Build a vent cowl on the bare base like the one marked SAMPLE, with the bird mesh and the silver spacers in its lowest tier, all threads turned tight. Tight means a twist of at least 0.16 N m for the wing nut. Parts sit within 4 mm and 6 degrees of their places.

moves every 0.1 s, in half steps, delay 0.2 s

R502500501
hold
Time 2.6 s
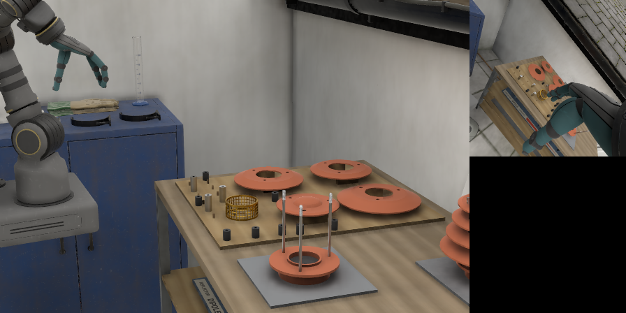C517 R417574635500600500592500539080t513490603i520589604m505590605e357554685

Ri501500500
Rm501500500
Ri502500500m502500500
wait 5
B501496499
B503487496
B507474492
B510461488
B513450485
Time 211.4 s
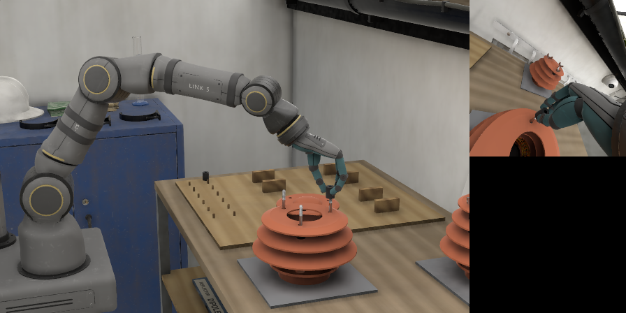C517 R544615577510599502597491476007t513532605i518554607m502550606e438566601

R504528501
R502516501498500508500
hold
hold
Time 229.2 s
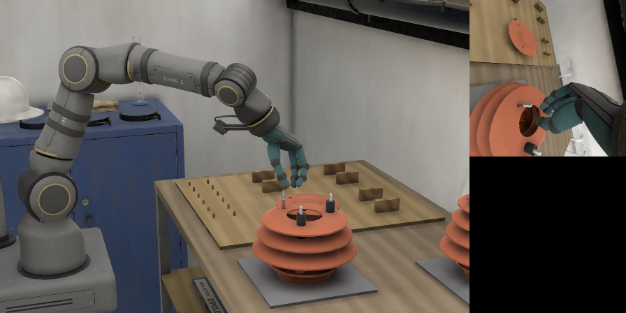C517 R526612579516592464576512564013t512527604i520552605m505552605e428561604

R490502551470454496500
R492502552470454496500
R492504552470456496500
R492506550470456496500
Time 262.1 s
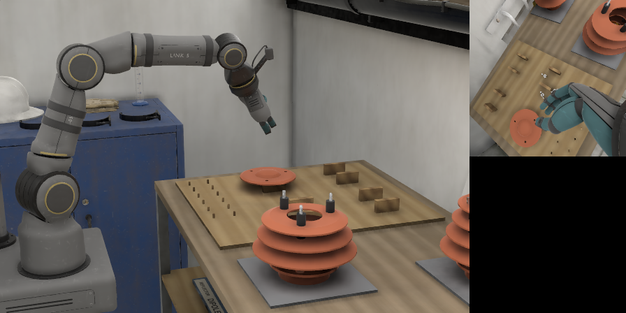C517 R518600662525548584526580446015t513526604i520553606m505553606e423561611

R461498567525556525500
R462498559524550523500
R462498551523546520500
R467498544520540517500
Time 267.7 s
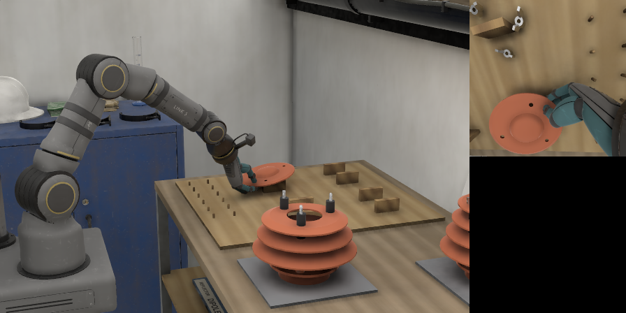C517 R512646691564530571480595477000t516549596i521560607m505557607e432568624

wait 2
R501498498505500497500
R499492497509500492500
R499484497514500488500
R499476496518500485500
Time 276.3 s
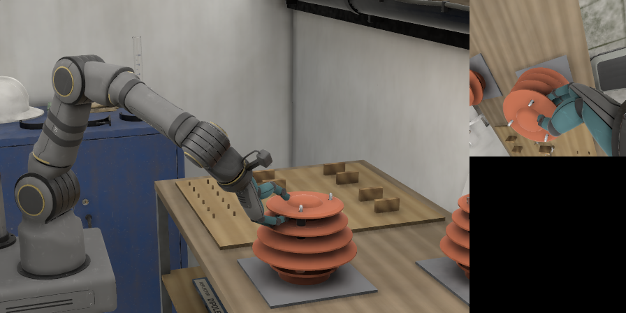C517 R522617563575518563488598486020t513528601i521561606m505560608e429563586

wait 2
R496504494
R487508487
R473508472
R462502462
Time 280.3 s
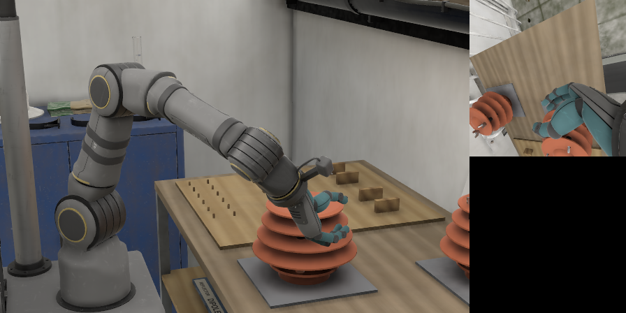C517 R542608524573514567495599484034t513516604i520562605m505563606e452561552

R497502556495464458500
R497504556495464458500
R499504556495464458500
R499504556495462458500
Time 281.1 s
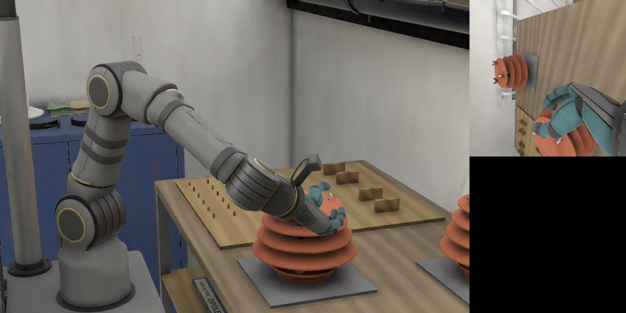C517 R540608542543493590543589487034t513516604i520562605m505563606e451561552

R500500557494464460500
R500500557495462458500
R500500559497462459500
R500500559497462459500
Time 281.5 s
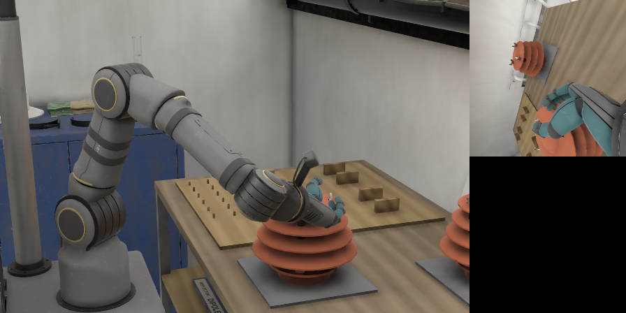C517 R539608551523489597563578494034t513516604i520562605m505563606e454562552

R500500559497464459500
R500500559495464458500
R500500559495464458500
R499498561495464458500
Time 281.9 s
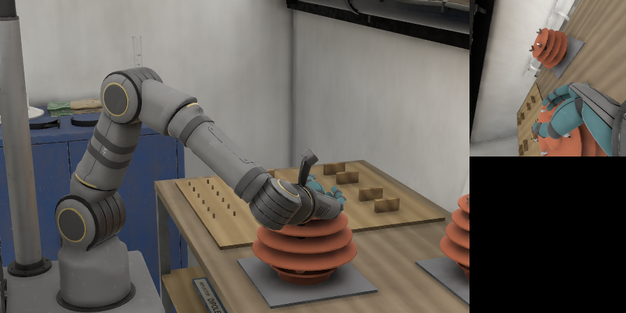C517 R539608560500489599578562507034t513516604i520562605m505563606e457563550

R499498561494464460500
R499498561494464460500
R497498560494462460500
R497498560495462458500
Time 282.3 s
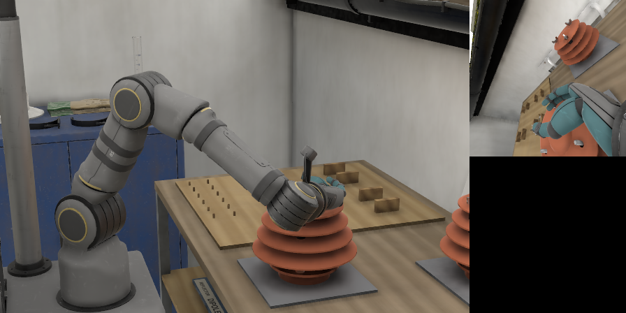C517 R538608569479495598587544521034t513516604i520562605m505563606e461565550

R497496560497462459500
R499496563497464459500
R499496563497464459500
R499496563494464460500
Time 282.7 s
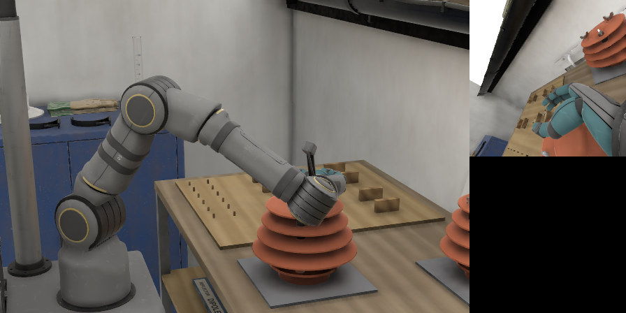C517 R537608579459504591589525539034t513516604i520562605m505563606e466567550

R497496562494464460500
R497496562494464460500
R495496561495464458500
R497496562495464458500
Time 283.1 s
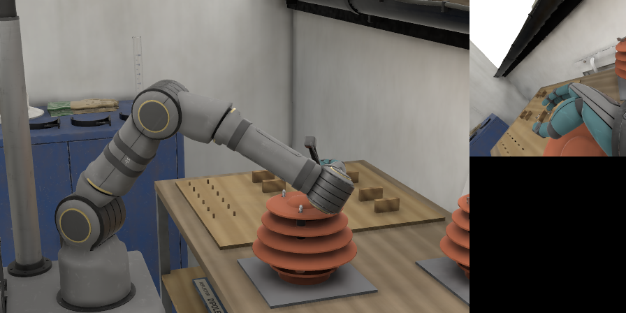C517 R536607588445517581583507555034t513516604i520562605m505563606e470570552

R497496562495464458500
R496494564497464459500
R494496563497464459500
R492496563495464458500
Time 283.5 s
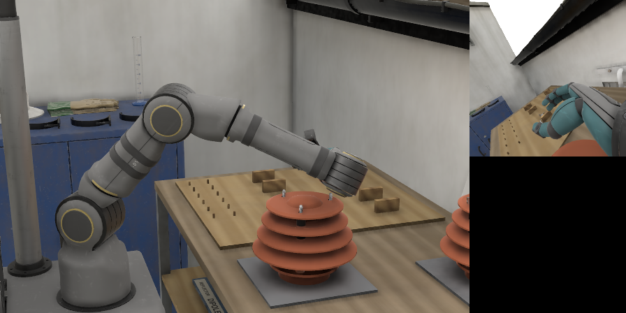C517 R535608597435533569571492570034t513516604i520562605m505563606e473572554

R492500563494464460500
R492504563494464460500
R494510563494464460500
R494514563495464458500
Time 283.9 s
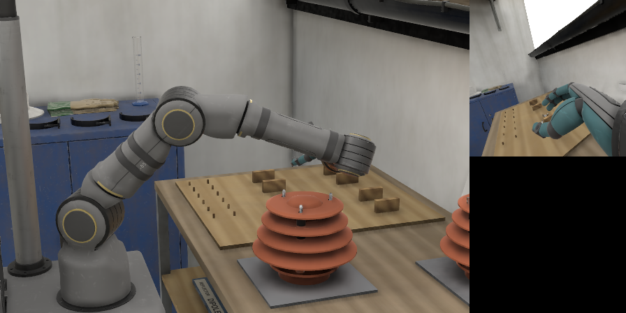C517 R534608607432550554552481583034t513516604i520562605m505563606e477574558

R492520563495464458500
R492526563495462458500
R490532562497462459500
R490536562497464459500
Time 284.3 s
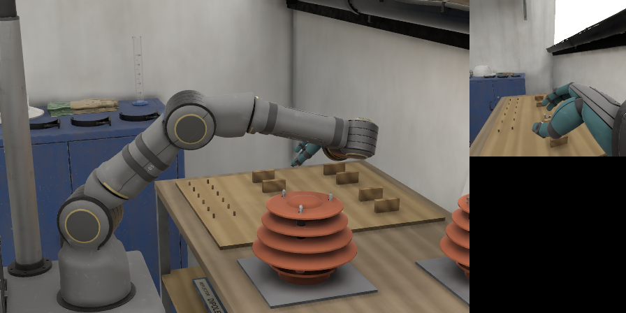C517 R533611616436566539530474592034t513516604i520562605m505563606e480577562

R490540562496464461500
R490542562495464458500
R490544562495464458500
R490544562495464458500
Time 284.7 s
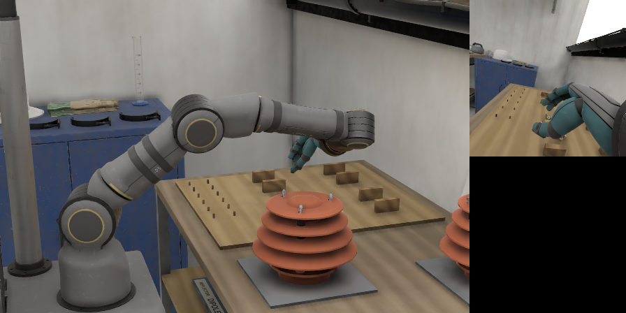C517 R532617625445580526505473596034t513516604i520562605m505563606e483580568

R488544561495464458500
R489544560495464458500
R489544560495464458500
R489544560495464458500
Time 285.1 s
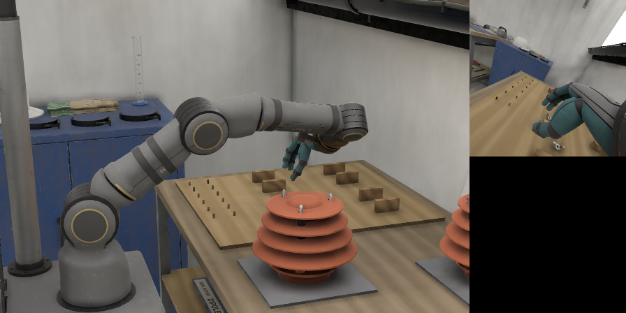C517 R531624635461591514481477595034t513516604i520562605m505563606e484583575

R489544560495464458500
R487544559494464460500
R488544557496466461500
R490548549496470467500
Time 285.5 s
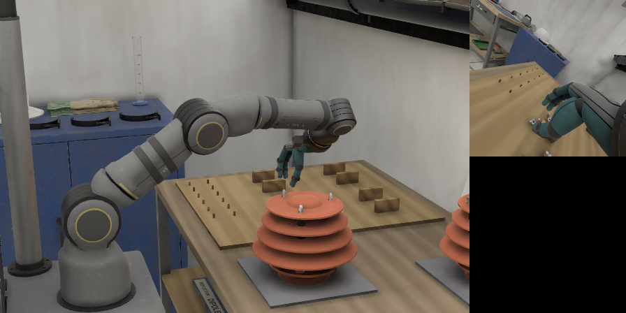C517 R530632644480598505458487590034t513516604i520562605m505563606e484585582

R491552539496476473500
R496552524497484482500
R498548512
R499532504
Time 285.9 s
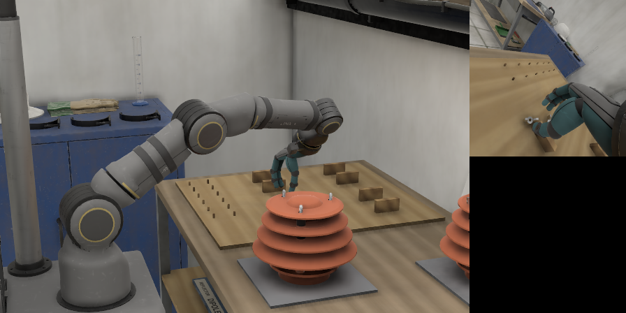C517 R528640651497600500443498582034t513516604i520562605m505563606e483586588

R500518500501498498500
R500506500
hold
hold
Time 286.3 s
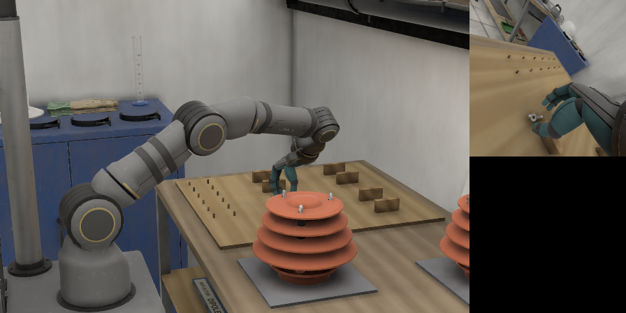C517 R528645652500600500441500581034t513516604i520562605m505563606e483587589

hold
hold
hold
hold
R499498496
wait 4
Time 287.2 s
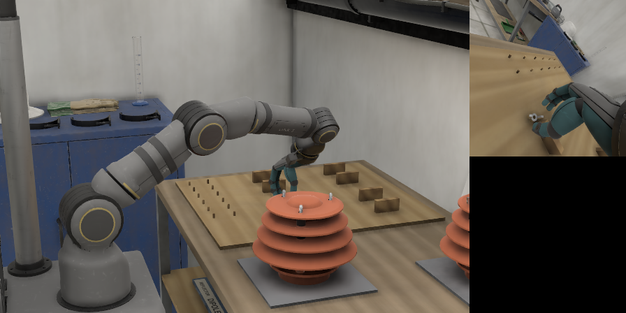C517 R528645652500600500441500581034t513516604i520562605m505563606e483587589

R498516499
R497532501
R497546501
R498546499
R498534499
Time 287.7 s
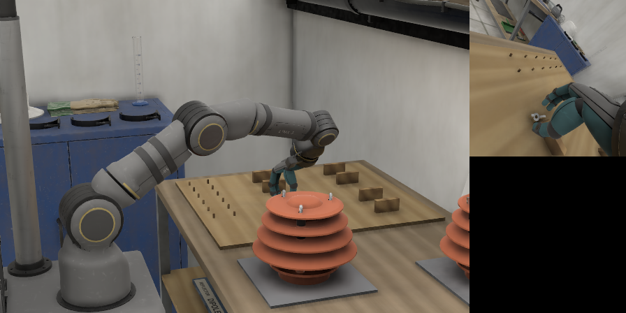C517 R528648652500600500441500581034t513516604i520562605m505563606e483587589

hold
hold
R501500498
hold
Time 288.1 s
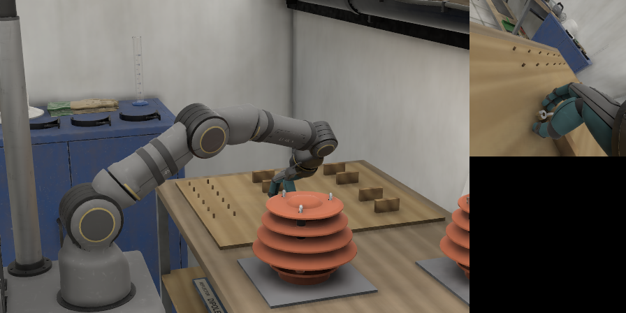C517 R528653653500600500441500581034t513516604i520562605m505563606e484589589

hold
Rt500505500i500495500m500494499
hold
Ri500495500
Rt500504500i500495500m500495500
Rt500503500i500495500
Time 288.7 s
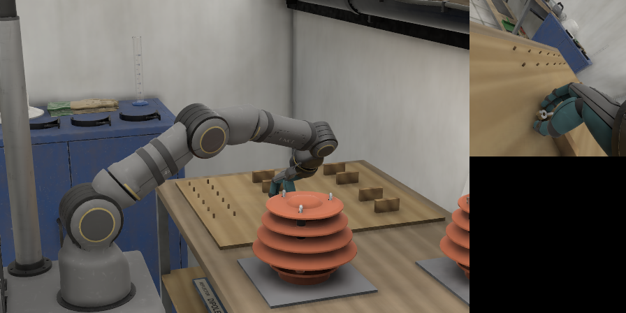C517 R528653652500600500441500581026t513520604i520558605m505558605e484589589

Rt500503500i500495500m500496500
Rt500504500i500495500m500495500
Ri500495500
Rt499504500i500495500m500496500
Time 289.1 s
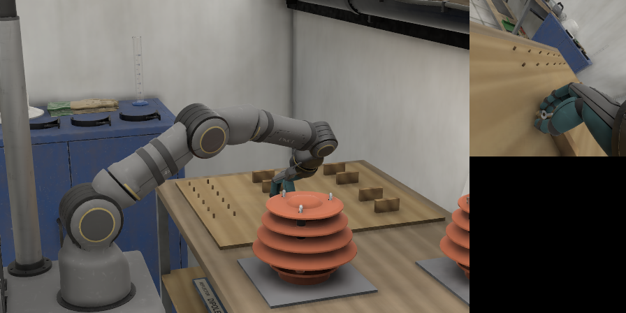C517 R528653652500600500441500581017t513523604i520553605m505553605e484589589

Rt499504500i500495500m500495500
Rt500504500i500495500m500495500
Rt500499500i500494500m500501500
Rt500504499i499498499m500498499
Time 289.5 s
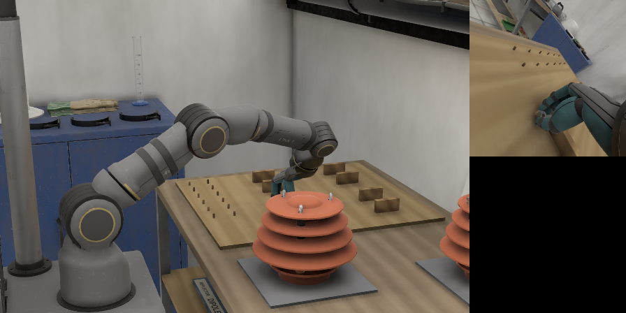C517 R528653652500600500441500581009t513526605i521547606m505549606e484589589

Rt501511497i498497498m500496498
Rt501514496i498497498m500494497
Rt501512496
Rt501512496i499494498m499493497
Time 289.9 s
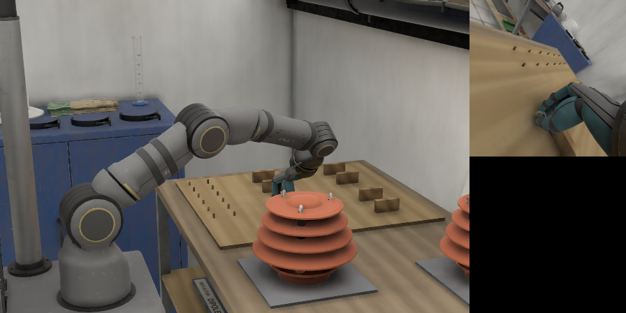C517 R528653652500600500441500581007t513527604i520545605m506548605e484589589

Rt501511497
hold
hold
R501482498
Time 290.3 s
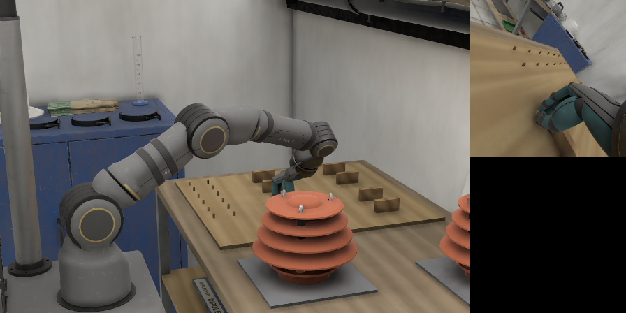C517 R528653652500600500441500581006t513528604i520545605m505548605e484589589

R502460492500502500500
R507434473500504500500
R511416447500506500500
R519410416500508500500
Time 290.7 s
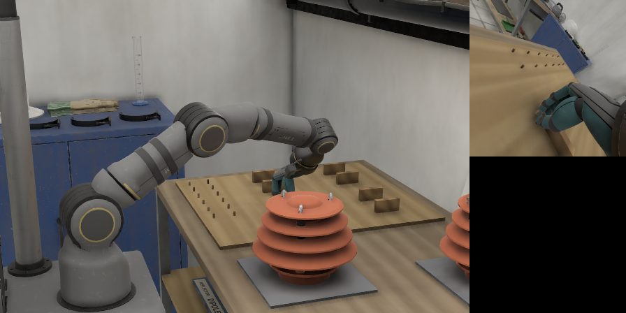C517 R528650652500600500441500581006t513528604i520545605m505548605e484588589

R524412392500510500500
R528416376500512500500
R529418371500512500500t500513496
R530420369500512500500t500515495i498494497m500492497
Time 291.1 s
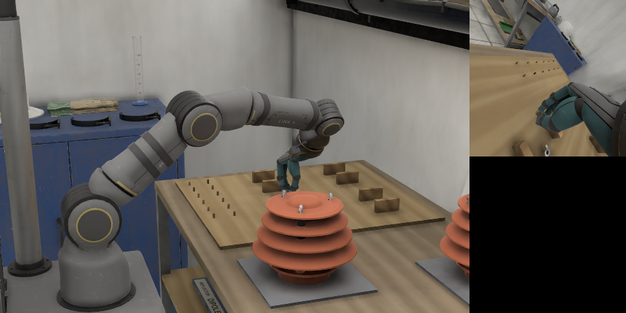C517 R531637640500600500445500583006t513528604i520545605m505548605e481581583

R530422369499512502500t501516494i498493497m500492496
R530422369499512502500m500491496
R530424369499512502500
R531430367500514500500
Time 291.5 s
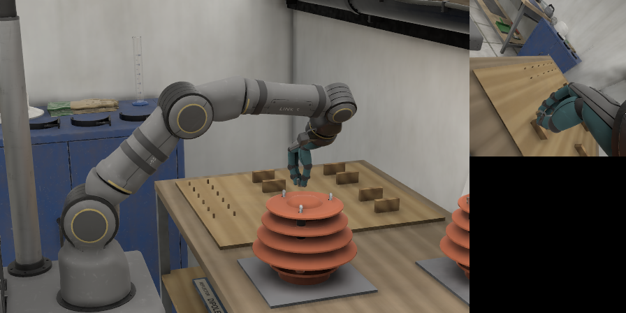C517 R536623617500600500451500587006t512528604i520545605m506548606e477575572

R530438363500514500500
R531450359498514499500
R531460359498514499500
R529474371497512501500
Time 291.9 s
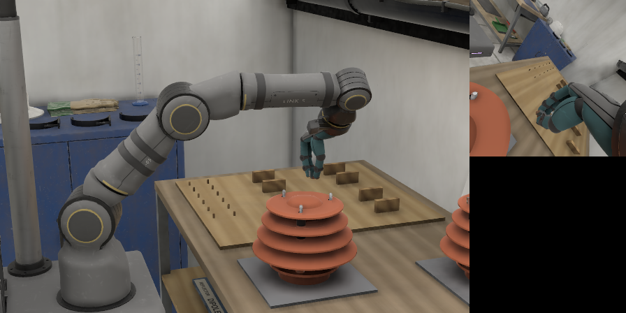C517 R540613599500600501457500590006t512528604i520545605m506548606e477574566

R525486390499510502500
R517502423
R511512453500504500500t501510497i499495499m499493497
R505514478
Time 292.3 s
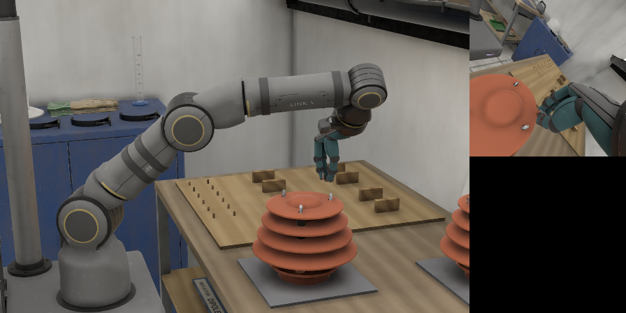C517 R544609580500600500463500593006t512528604i520545605m506548606e480577560

Ri499495498
hold
R500500500
hold
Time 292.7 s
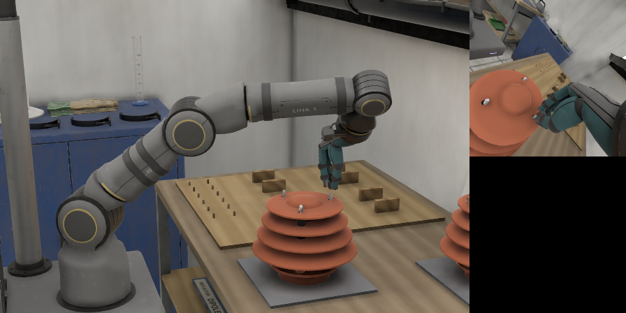C517 R545611575500600500464500593006t513528604i521545606m506548606e481579557

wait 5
R499500502
hold
hold
hold
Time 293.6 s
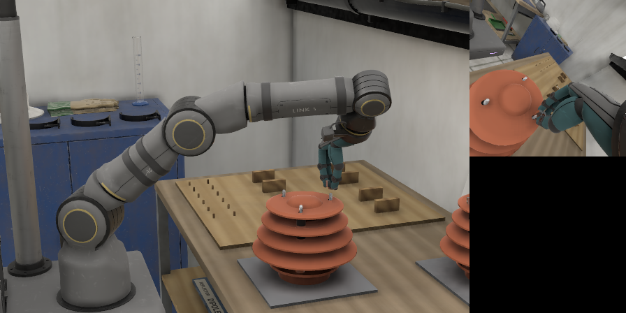C517 R545611576500600500464500593006t513528604i521545605m506548606e481578557

hold
R500502500
R497506501
R496510505
R496512505e491490510
R497512503
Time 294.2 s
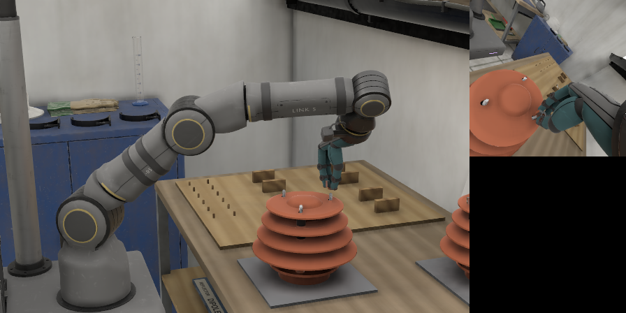C517 R545612576500600500464500593006t513528604i521545605m506548606e481578557

R499512502
R500514500
R500516500
R500516500
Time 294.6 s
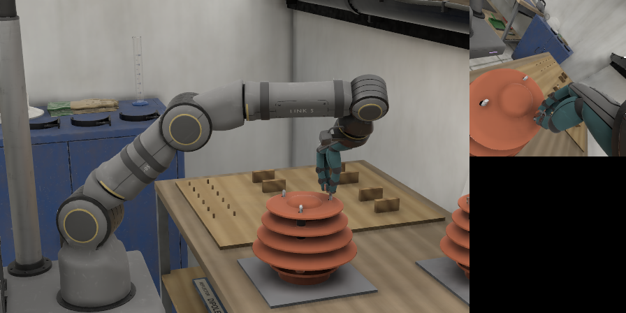C517 R544614577500600500464500593006t513528604i521545605m506548606e480577559

hold
hold
Rt501512496m499492496
Ri499497499
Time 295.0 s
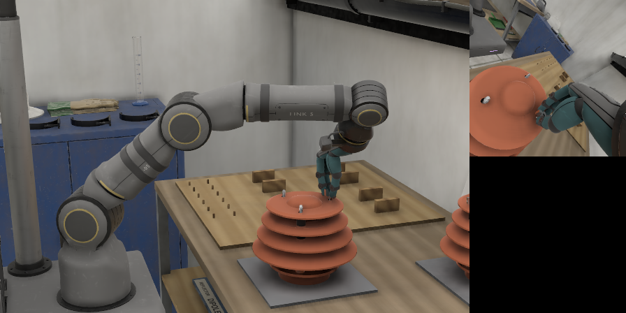C517 R545616576500600500464500593006t513527604i521545605m506548606e479577559

hold
Rt501513496
R500500500500504500500
R500500500500522500500
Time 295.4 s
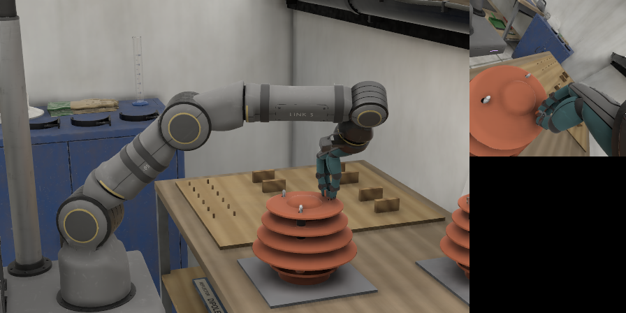C517 R544616576500600500464500593006t513527604i521545605m505548605e479577559

R500502500500546500500
R499500502500580500500
R499500502500610500500
R501500503500632500500i498496499
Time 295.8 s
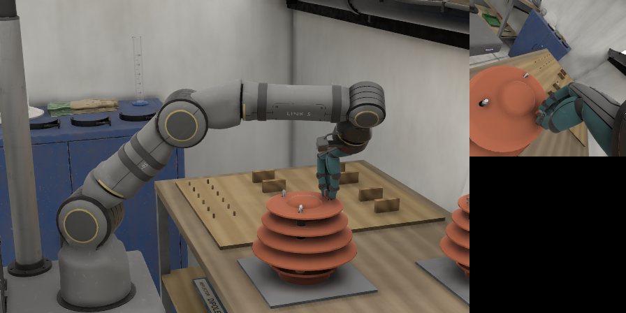C517 R545616577500600500472500596006t513527604i520545605m505548605e477574558

R501502503500644500500t501515495i498495498
R502502501500646500500t501517494m500491496
R500500500500644500500
R501500498501626498500i499495498
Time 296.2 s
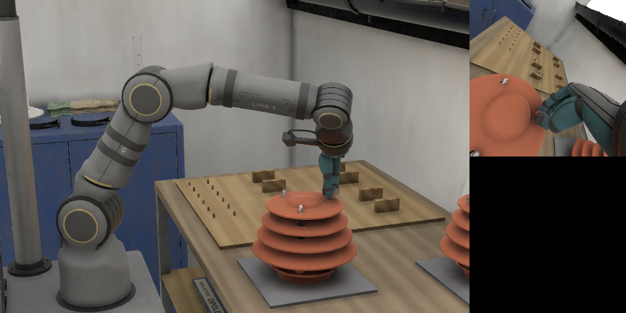C517 R545616577500600499534501594006t513527604i520545605m505547605e462564561

R500500500501602498500
R500500500501566496500
R502500501501536498500
hold
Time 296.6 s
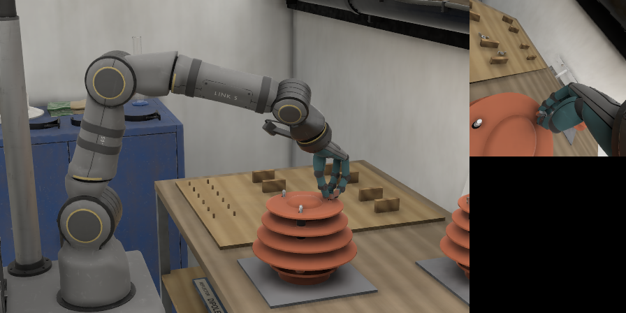C517 R545616577499600499587501550006t511528604i520545605m506549606e447558564

Rt503515495m499489494
hold
hold
Rt502513496i499496498m499491496
